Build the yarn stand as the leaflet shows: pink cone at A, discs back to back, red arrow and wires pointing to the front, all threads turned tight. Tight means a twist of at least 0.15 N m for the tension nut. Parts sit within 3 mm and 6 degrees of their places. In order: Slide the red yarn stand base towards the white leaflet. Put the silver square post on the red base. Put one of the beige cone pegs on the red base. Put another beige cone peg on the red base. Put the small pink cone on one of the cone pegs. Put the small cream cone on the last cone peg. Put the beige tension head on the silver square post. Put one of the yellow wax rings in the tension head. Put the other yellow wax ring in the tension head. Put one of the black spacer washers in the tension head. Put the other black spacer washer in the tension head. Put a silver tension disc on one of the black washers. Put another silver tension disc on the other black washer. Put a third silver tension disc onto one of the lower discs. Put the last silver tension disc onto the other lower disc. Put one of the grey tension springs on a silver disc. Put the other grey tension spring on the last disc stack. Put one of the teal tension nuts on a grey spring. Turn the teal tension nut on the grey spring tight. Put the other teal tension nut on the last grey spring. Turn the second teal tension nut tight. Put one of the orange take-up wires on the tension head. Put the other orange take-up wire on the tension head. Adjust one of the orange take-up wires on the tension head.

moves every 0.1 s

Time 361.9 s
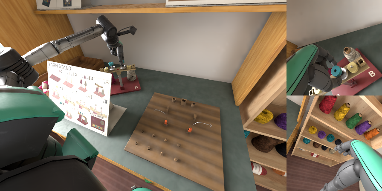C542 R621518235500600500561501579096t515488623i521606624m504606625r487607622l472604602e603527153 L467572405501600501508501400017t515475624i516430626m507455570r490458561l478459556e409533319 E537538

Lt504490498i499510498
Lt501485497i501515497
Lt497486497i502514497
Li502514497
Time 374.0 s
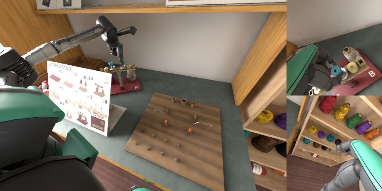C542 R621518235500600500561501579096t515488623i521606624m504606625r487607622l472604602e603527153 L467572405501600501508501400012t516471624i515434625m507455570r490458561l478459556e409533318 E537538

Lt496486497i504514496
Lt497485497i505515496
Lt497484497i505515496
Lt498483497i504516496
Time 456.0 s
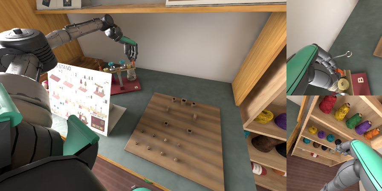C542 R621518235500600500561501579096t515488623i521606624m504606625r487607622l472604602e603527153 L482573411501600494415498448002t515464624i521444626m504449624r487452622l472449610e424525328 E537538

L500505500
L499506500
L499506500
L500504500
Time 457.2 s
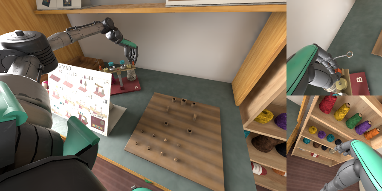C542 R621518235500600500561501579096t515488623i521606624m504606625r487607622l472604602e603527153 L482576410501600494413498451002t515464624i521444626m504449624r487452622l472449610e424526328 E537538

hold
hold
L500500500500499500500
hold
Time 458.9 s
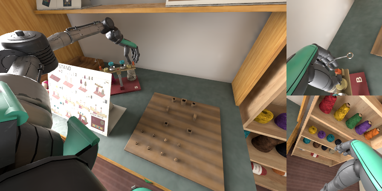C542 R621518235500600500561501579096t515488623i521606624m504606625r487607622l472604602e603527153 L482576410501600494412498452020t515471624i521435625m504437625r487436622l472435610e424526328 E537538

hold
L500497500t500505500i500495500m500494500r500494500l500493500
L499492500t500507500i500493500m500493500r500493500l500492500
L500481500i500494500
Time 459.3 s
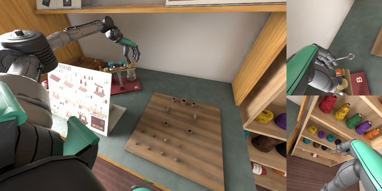C542 R621518235500600500561501579096t515488623i521606624m504606625r487607622l472604602e603527153 L482574410501600494412498452030t515476624i521430625m504430625r487430622l472427610e424526328 E537538

L500470500e503489500
L501462500e505486500
L500460500e506486500
L500464497t500506500i500495500m500494500r500494500l500495500e503489499
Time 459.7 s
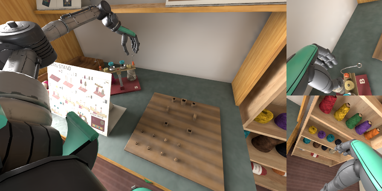C542 R621518235500600500561501579096t515488623i521606624m504606625r487607622l472604602e603527153 L482560410501600494412498452034t515478624i521428625m504429625r487428622l472426610e425521328 E537538

L501470493t500511500i500489500m500489500r500489500l501491500
L504473483t500512500i500488500m500488500r500488500l501490500
L506474471
L508471461l500496499
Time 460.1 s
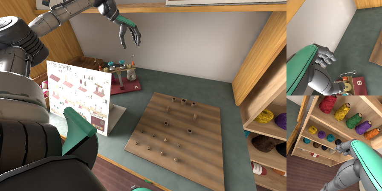C543 R620517233500600499561501579096t515488623i521606624m504606625r487607622l472604602e602526151 L483548400501600494412498452058t515490624i521416625m504416625r487416622l473415610e421518324 E537538

L509471456t500502500
L509473456
L508477460l500499500
L507482468
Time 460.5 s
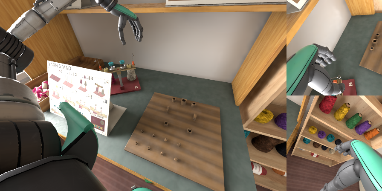C542 R621518235500600500561501579096t515488623i521606624m504606625r487607622l472604602e603526153 L487539385501600495413499451060t515491624i521416625m504416625r487416622l473413609e413520320 E537538

L505487478
L503493488
L501497495
hold
hold
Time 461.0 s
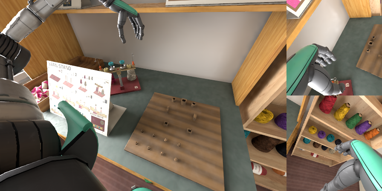C542 R621518235500600499561501579096t515488623i521606624m504606625r487607622l472604602e603526153 L488536381501600494413498452060t515491624i521416625m504416625r487416622l473413609e411521319 E537538

hold
L498496501t500494500i500506500m500505500r500506500l500506500
L494492502t500488500i500511500m500511500r500511500l500512500
L483492506t500488500i500512500m500512500r500512500l500512500
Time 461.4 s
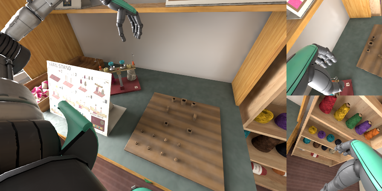C542 R621518235500600500561501579096t515488623i521606624m504606625r487607622l472604602e603526153 L486534381501600494412498452045t515484624i521423625m504423625r487423622l473422609e411521319 E537538

L470497510t500497500i500501500m500500501r500505500l500504500
L457505515501500500500t500494499i500503500m499500500r500503500l500502500
L449511518502500501500t500498500i500502500m500502500l500501500
L445517520502501501500t500499500i500503500m500503500
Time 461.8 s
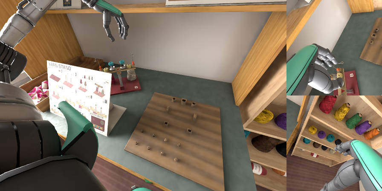C542 R621518235500600500561501579096t515488623i521606624m504606625r487607622l472604602e603526153 L469536388501600496412499452036t515478624i521428625m504426625r487428622l473425609e408524317 E537538

L445520519502501501500t500496500i500504500m500504500
L447522519502501501500t500501500i500501500m501500500
L448524518503501501500t500496500i500502500m500501500
L450527517t500501500i500499500m500501500
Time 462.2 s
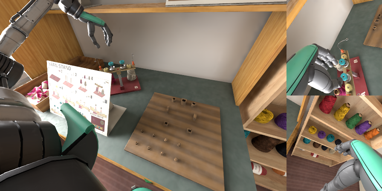C542 R621518235500600500561501579096t515488623i521606624m504606625r487607622l472604602e603526153 L448546395500600499412500453033t515477624i521430625m504428625r487428622l473426609e404529314 E537538

L453529516502501501500t500499500i500502500m500503500r500503500l500503500
L464528513t500498500m500501500
L477526509t500494499i500504499m500501499
L489525504t500501500i500501500m500501500
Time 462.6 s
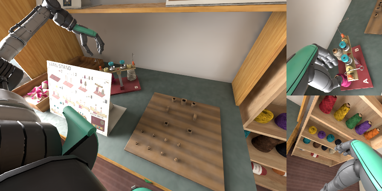C542 R621518235500600500561501579096t515488623i521606624m504606625r487607622l472604602e603526153 L435557400500600500411500454027t515473624i521432625m504430625r487431622l473429609e403531313 E537538

L496525501t500497500i500502500m500502500
L500525499t500502501i500499501m500501501
L500524499t500499500i500501500
L500521500t500501500i500499500m500501500
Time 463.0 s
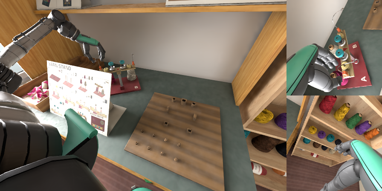C542 R621518235500600500561501579096t515488623i521606624m504606625r487607622l472604602e603526153 L434567400499600500411499454027t515474624i521433625m504431626r487431622l473429609e401534311 E537538

L500517500
L501509500
hold
L500500500
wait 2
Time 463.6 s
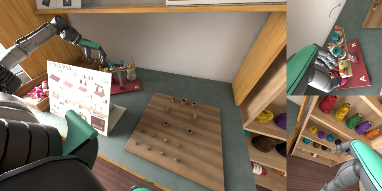C542 R621518235500600500561501579096t515488623i521606624m504606625r487607622l472604602e603526153 L434570400499600500411500454028t515475624i521432625m504432625r487431622l473429609e400534311 E537538

hold
L500504500500499500500
L500509500
L500513500500499501500
L500513500
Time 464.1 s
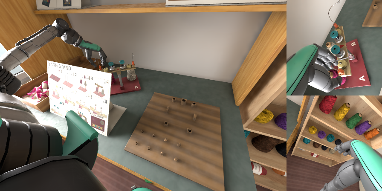C542 R621518235500600500561501579096t515488623i521606624m504606625r487607622l472604602e603526153 L434573400499600500412499453028t515475624i521432625m504432625r487431622l473429609e400535310 E537538

L500508500
L500503500
hold
Lt500498500i500503500m500503500r500504500l500503500
Lt500496500i500505500m500505500r500506500l500505500
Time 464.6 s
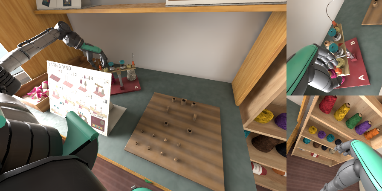C542 R621518235500600500561501579096t515488623i521606624m504606625r487607622l472604602e603526153 L435575400499600500412499453027t515474624i521432625m504432625r487432622l472429609e400535310 E537538

Li500505500m500505500r500506500l500505500
Lt500496500i500505500m500505500r500506500l500505500
Lt500497500i500505500m500505500r500506500l500505500
Lt500497500i500505500m500505500r500506500l500505500
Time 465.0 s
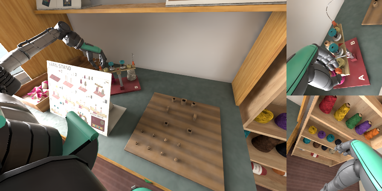C542 R621518235500600500561501579096t515488623i521606624m504606625r487607622l472604602e603526153 L435575400499600500412499453016t515470624i521439625m504439625r487440622l472436609e400535310 E537538

Lt500497500i500505500m500505500r500506500l500505500
Lt500496500i500505500m500505500r500506500l500505500
Lt500496500i500505500m500505500r500506499l500505500
Lt500496500i500506500m500505500l500505500
